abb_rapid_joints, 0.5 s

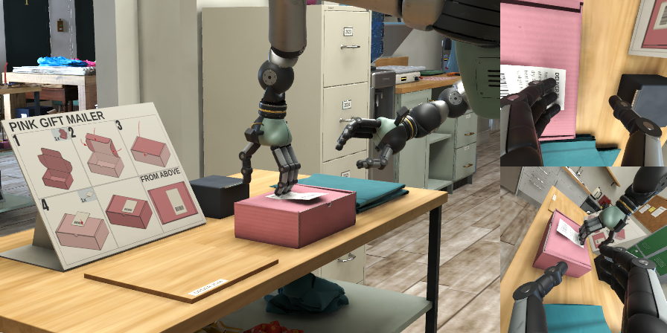R joints 49 80 -89 115 2 28 99, 471 -186 152, 37 89 -26, 71 -9 70, 49, tips 0 -34 145, 23 33 147, 0 32 147, -23 32 146. L joints 104 0 -126 77 -56 15 -12, 595 -7 98, 12 0 -99, 99 -3 12, 80, tips 0 49 145, 23 -49 146, 0 -49 146, -23 -45 147. Torso joints 749. Camera -316 1409 433, 55 -82 -18, -83 -56 0
T_ROB_R: MoveAbsJ [49.4,80.1,-88.5,115.2,2.1,28.0,98.6], vmax, fine, tool0;
T_ROB_R: g_MoveTo 49.0;
T_ROB_R: Set_thumb [0.0,-34.3,144.9];
T_ROB_R: Set_index [23.0,32.8,146.7];
T_ROB_R: Set_middle [0.0,32.4,146.8];
T_ROB_R: Set_ring [-23.0,32.4,146.4];
T_ROB_L: MoveAbsJ [104.4,-0.2,-126.1,77.4,-55.6,14.9,-11.9], vmax, fine, tool0;
T_ROB_L: g_MoveTo 80.3;
T_ROB_L: Set_thumb [0.0,49.3,145.2];
T_ROB_L: Set_index [23.0,-49.4,146.4];
T_ROB_L: Set_middle [0.0,-48.7,146.4];
T_ROB_L: Set_ring [-23.0,-44.6,146.8];
Set_torso [749.0];

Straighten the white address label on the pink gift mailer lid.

T_ROB_R: MoveAbsJ [49.4,79.8,-88.4,114.8,2.0,28.0,98.7], vmax, fine, tool0;
T_ROB_R: g_MoveTo 49.4;
T_ROB_R: Set_thumb [0.0,-34.9,145.0];
T_ROB_R: Set_index [23.0,32.9,146.7];
T_ROB_R: Set_middle [0.0,32.7,146.9];
T_ROB_R: Set_ring [-23.0,32.7,146.5];
T_ROB_L: MoveAbsJ [104.2,0.3,-126.2,79.0,-54.9,12.1,-10.9], vmax, fine, tool0;
T_ROB_L: g_MoveTo 73.1;
T_ROB_L: Set_index [23.0,-41.2,147.5];
T_ROB_L: Set_middle [0.0,-41.5,147.5];
T_ROB_L: Set_ring [-23.0,-49.9,146.7];
